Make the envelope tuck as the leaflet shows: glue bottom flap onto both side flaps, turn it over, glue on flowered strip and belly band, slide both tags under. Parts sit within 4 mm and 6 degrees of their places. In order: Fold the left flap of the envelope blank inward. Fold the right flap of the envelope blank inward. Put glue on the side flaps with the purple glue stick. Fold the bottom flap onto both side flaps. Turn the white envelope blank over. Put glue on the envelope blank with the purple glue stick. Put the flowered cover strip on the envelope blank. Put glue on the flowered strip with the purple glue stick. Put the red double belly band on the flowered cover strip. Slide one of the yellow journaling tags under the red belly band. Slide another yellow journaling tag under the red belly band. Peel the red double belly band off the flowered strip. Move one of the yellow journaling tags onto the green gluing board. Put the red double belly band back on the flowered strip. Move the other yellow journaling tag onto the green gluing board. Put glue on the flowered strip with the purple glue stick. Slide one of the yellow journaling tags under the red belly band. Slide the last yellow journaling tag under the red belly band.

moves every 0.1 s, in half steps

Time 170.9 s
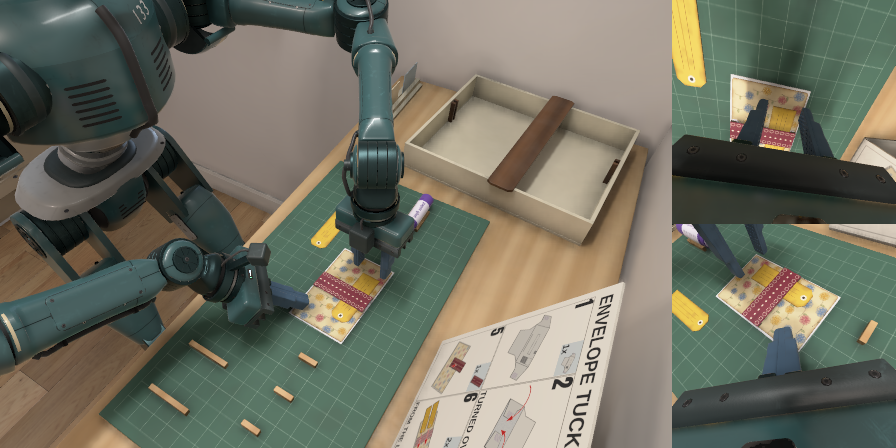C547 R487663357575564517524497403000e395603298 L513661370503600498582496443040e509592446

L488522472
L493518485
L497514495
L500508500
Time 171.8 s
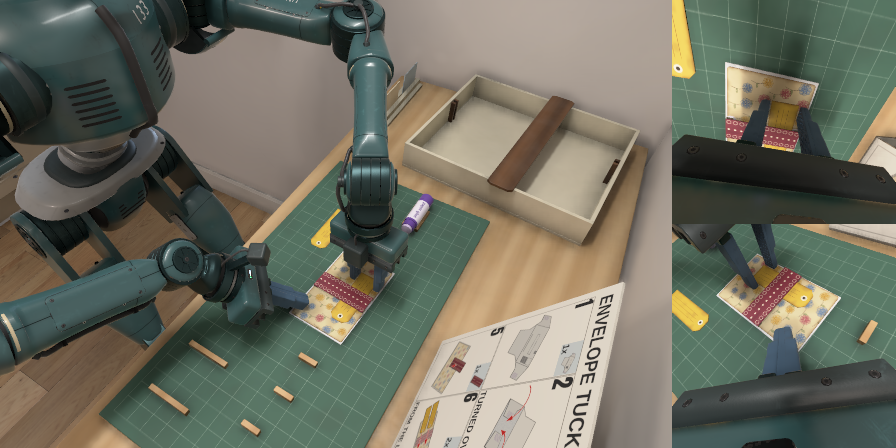C547 R487663357575564517524497403000e395603298 L512665367503600498581496442033e507594442

hold
hold
hold
L502500499500498500500
hold
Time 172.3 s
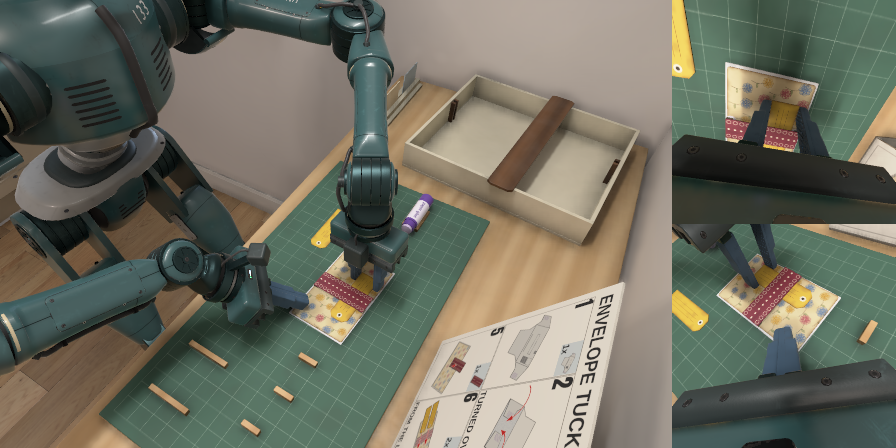C547 R487663357575564517524497403000e395603298 L512665367503600498582496442033e507594442

hold
L499500498500500500503
hold
hold
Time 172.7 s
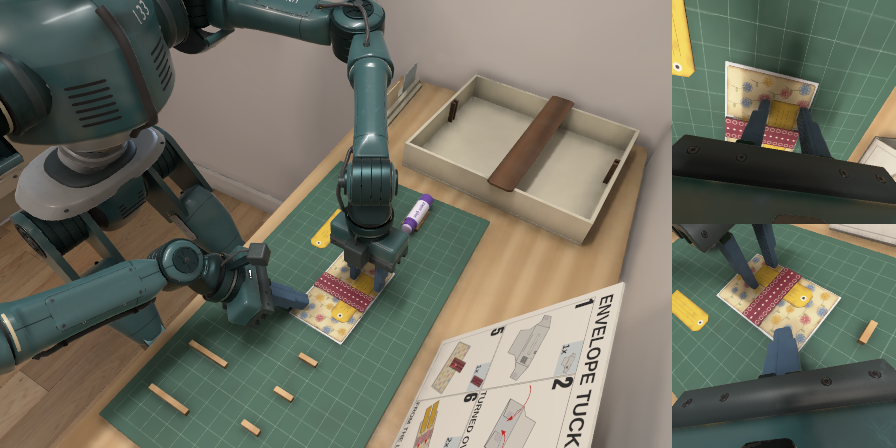C547 R487663357575564517524497403000e395603298 L512665367503600498582496443036e507594442

hold
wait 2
L500470507
L497444518500500500514
L489452544501498502500
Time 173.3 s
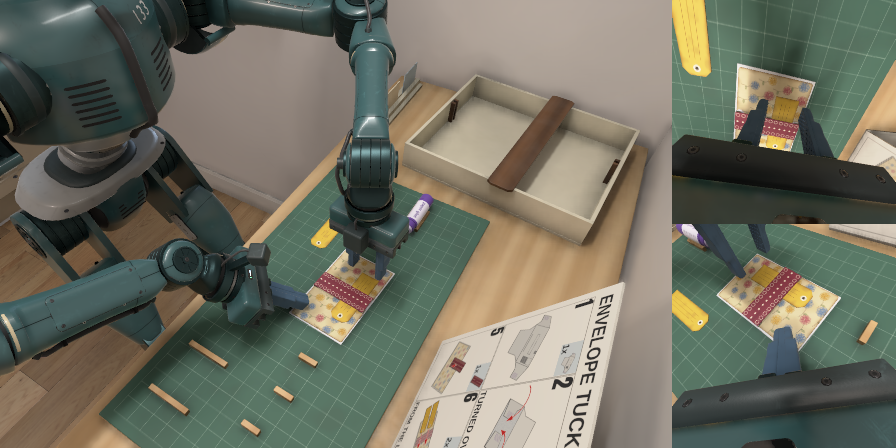C547 R487663357575564517524497403000e395603298 L511658369503600498582496443040e508591444

L482476570
L479490588502496503500
L475496597
L473500598502496503500
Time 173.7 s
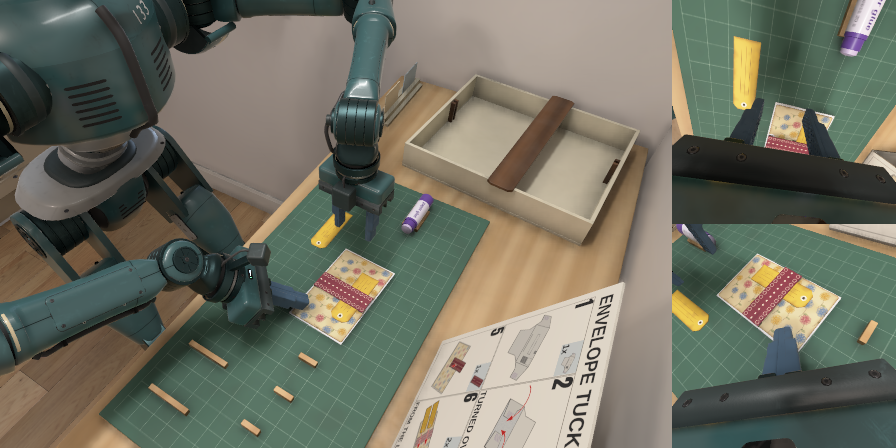C547 R487663357575564517524497403000e395603298 L506655389502600498583498445050e512588461

L474504596
L477516582
L484524562
L490518534
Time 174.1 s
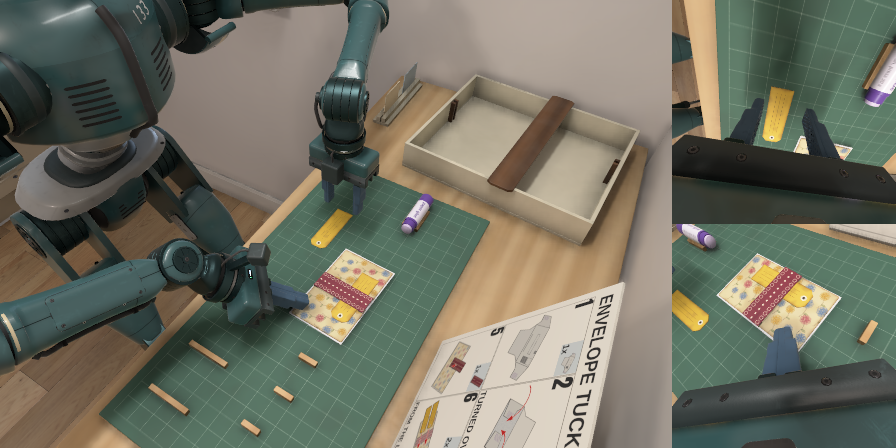C547 R487663357575564517524497403000e395603298 L502658405501600499584498446050e512589478

L497506511
hold
L500502500
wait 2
L500518500501498502500
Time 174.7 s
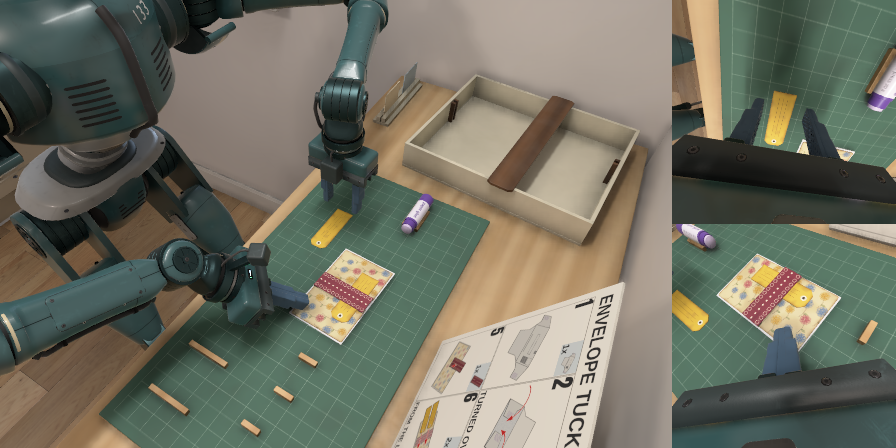C547 R487663357575564517524497403000e395603298 L502658406501600499584499446050e512589479

L500536500e501510490
L500536500
L500526500
L500518500500500500500
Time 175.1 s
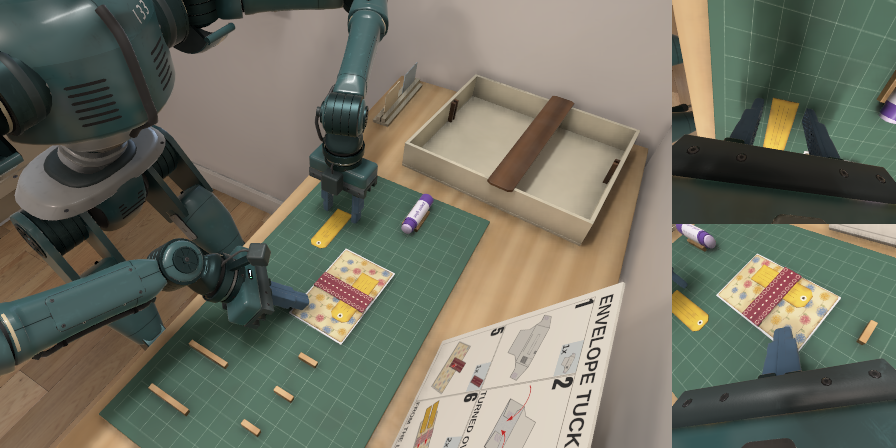C547 R487663357575564517524497403000e395603298 L502665406500600500585500447050e512592478

L500512500
hold
hold
hold
L500504500501500502481
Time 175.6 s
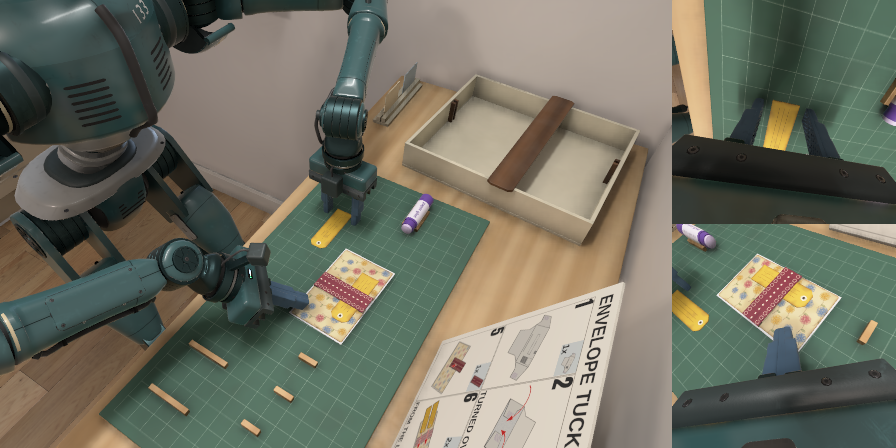C547 R487663357575564517524497403000e395603298 L502666406500600500585499447049e512592478

hold
hold
hold
hold
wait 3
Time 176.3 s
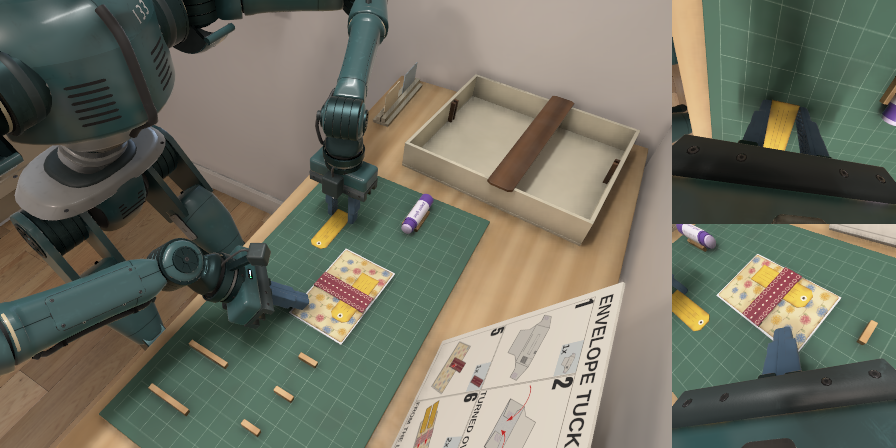C547 R487663357575564517524497403000e395603298 L502666406500600500585499447033e512592478

L502478499
L506452494
L516446481499502498500
L525458468499504498500
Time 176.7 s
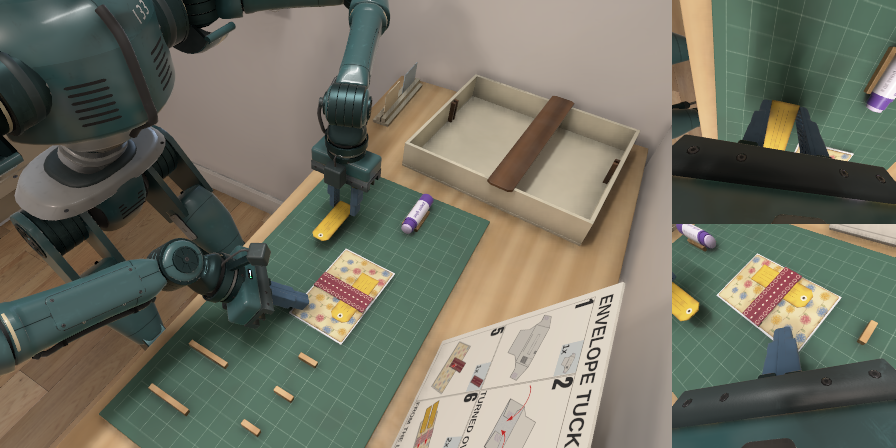C547 R487663357575564517524497403000e395603298 L503658404501600500584499446033e512589477

L538478451498506497500
L548496440497506495500
L545512444498504497500
L536520459499502498500
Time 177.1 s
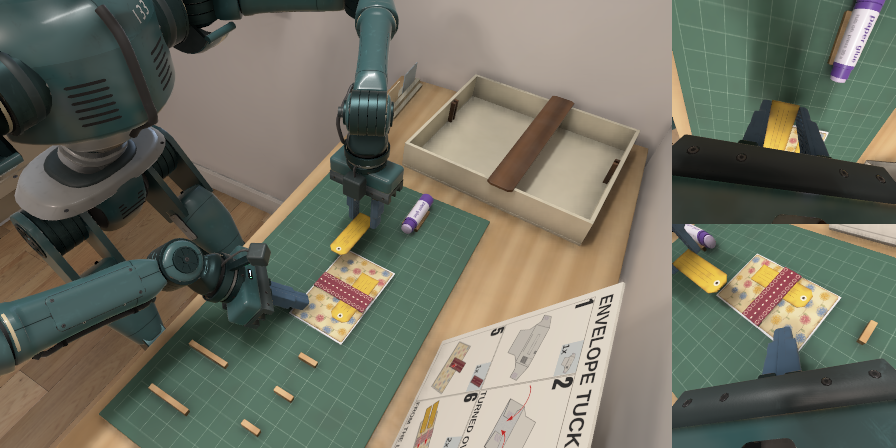C547 R487663357575564517524497403000e395603298 L512656392503600498582497443033e512589467

L520516479
hold
hold
hold
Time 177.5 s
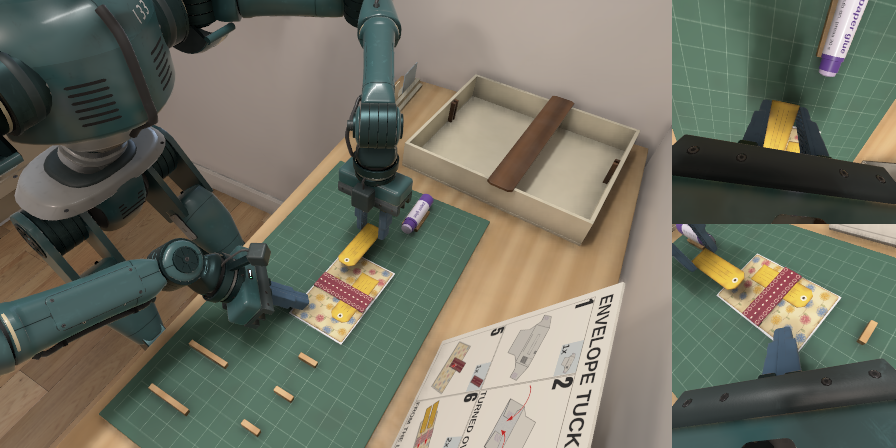C547 R487663357575564517524497403000e395603298 L515658390503600498582496443033e512590465

L501516497502502496500
L501530497506502494500
L499530498
L498522497502500499500
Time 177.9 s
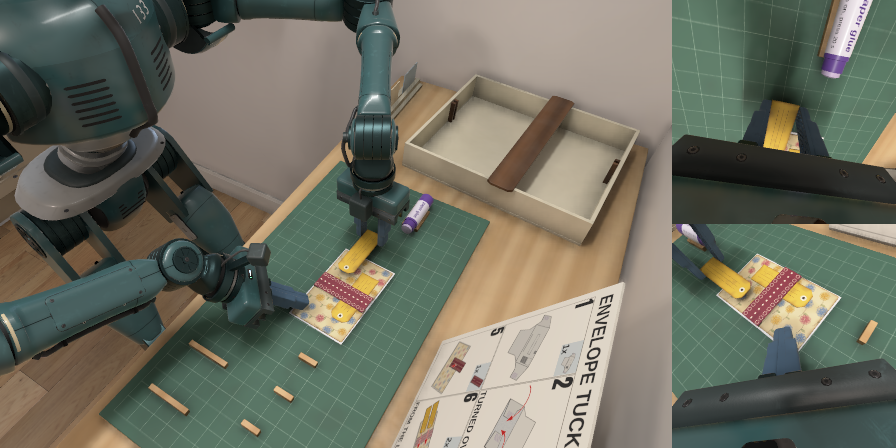C547 R487663357575564517524497403000e395603298 L515663389506600500581496442033e512592462

L493512488
L489504481e498494482
L486500481
L486500481498500501500
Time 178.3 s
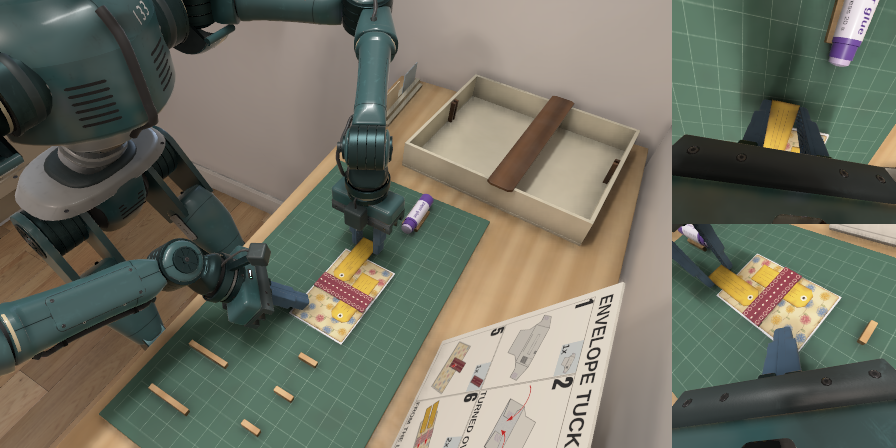C547 R487663357575564517524497403000e395603298 L512664386506600501581496442033e512592458

L486502481498498501500
L483502480498496501500
L481500481497494502500
L481500481497492502500
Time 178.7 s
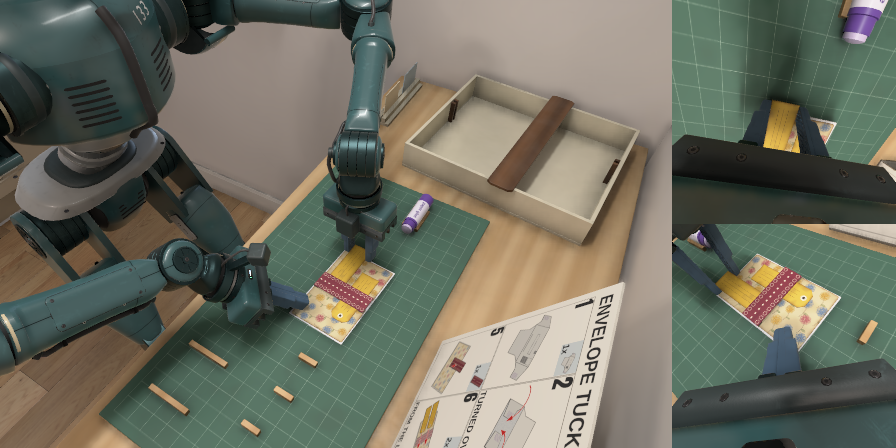C547 R487663357575564517524497403000e395603298 L509665382505600500582496444033e511592455

L482502478
L485502476499498503500
L486502478
L487502480498500501500
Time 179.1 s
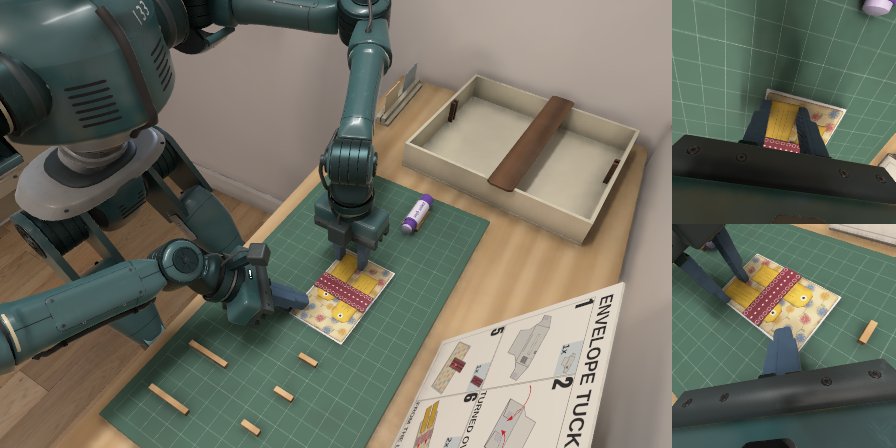C547 R487663357575564517524497403000e395603298 L505665378503600499584497446033e510593451

L487500480
L487500480
L493500488
L498502497500500500503
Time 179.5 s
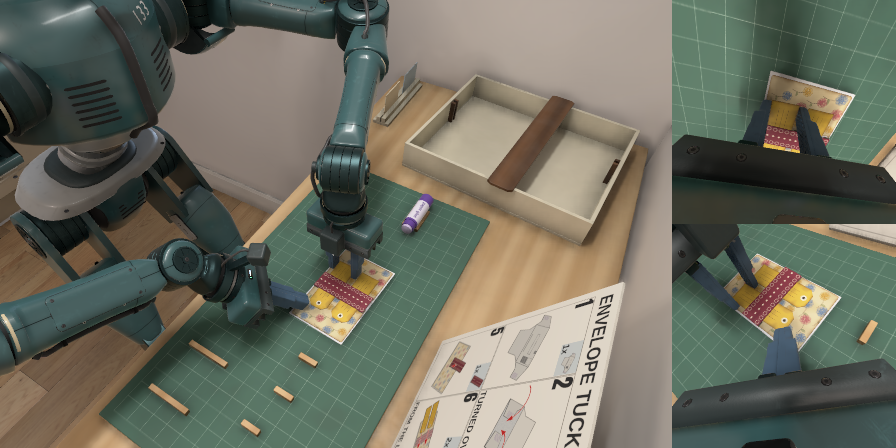C547 R487663357575564517524497403000e395603298 L503665373503600498584496446033e509594447

L502500499
hold
hold
hold
R499482498499498503500 L501478502498500501500
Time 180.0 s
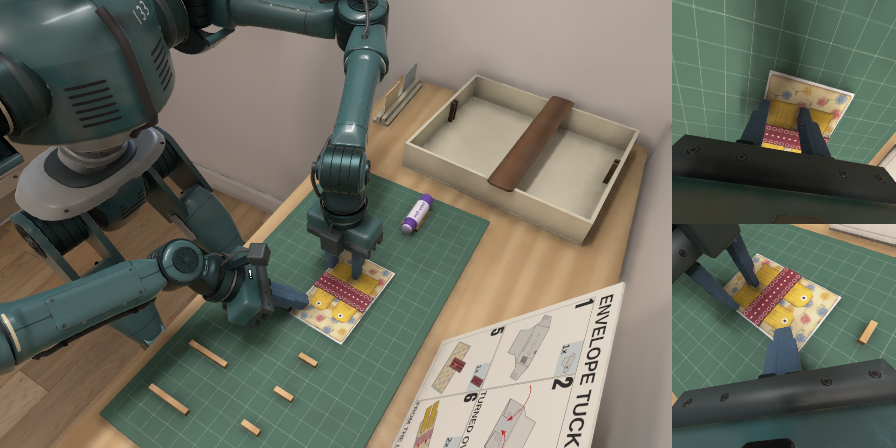C547 R487663357575564517524497403000e395603298 L503665373503600498584496446036e509594447

R498464497499496503500 L502460503497500502500
R499468498e488492496 L502470503
Re481532500
Re478548502
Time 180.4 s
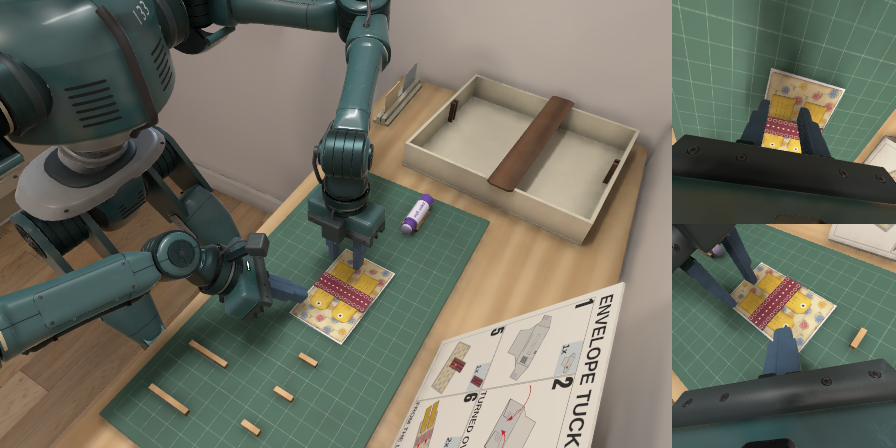C547 R487658356574565518526497403000e393602297 L503659374502600496584496446036e510591449

Re480550505 L500500500
Re478552506 L500500500
Re480552510
Re482552513
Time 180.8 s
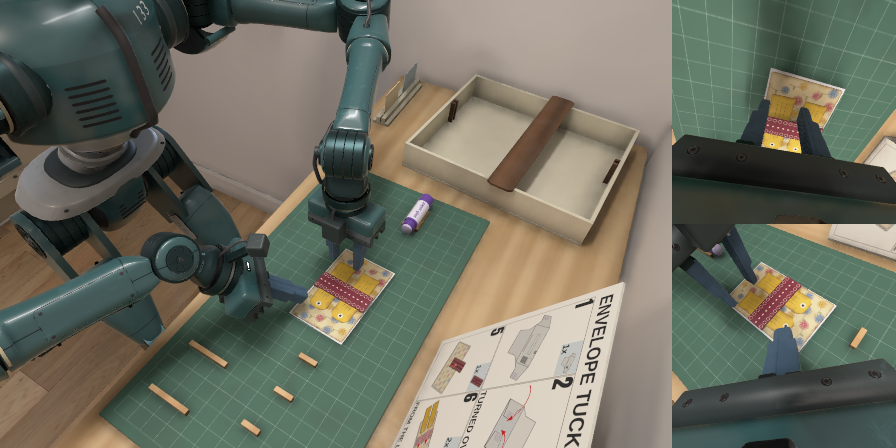C547 R487658356574565518526498403000e388613299 L503659374502600496584496446036e510591449

Re482552516
Re483552518
Re485554521
R502502499500500500540e484554524 L500500500500500500540
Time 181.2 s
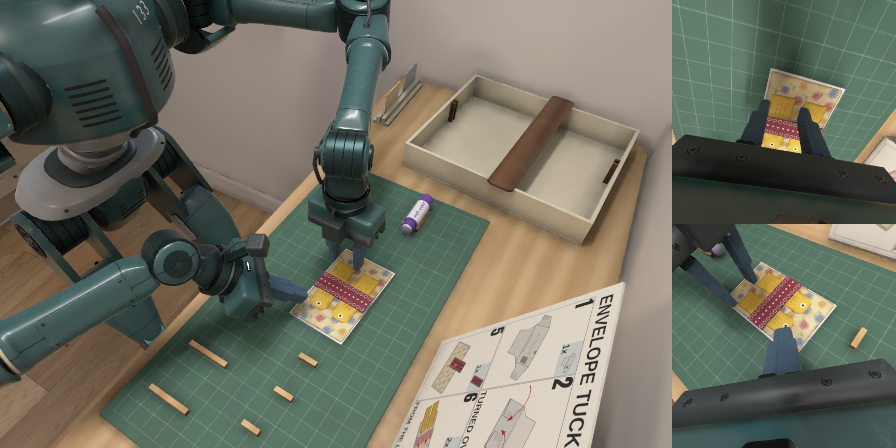C547 R487658356574565518526498403000e385625302 L503659374502600496584496446036e510591449

R497490488498486504540e484514505 L509488511490502506540
R489472467494466509540 L525470529475504517540
R484460451493452511540e487434468 L536458544465504526540
R482460448492446514540e493446476 L542458549459504530540
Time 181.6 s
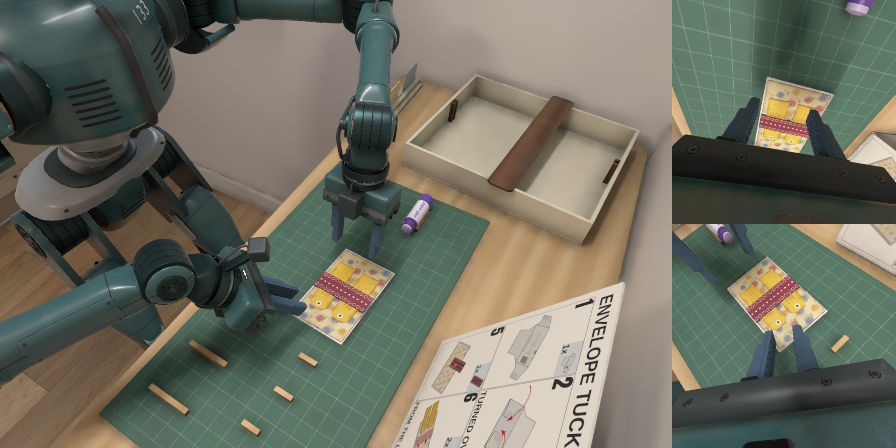C547 R485654351567569528542496409023e381620300 L507655378494599484584497445060e512592464

R483460445493442516540 L544458553457504533540
R481456442493436516540 L547456558454504535537
R481462450495442515540 L545462550458504531500
R490478476498468508540 L526480527475502517500
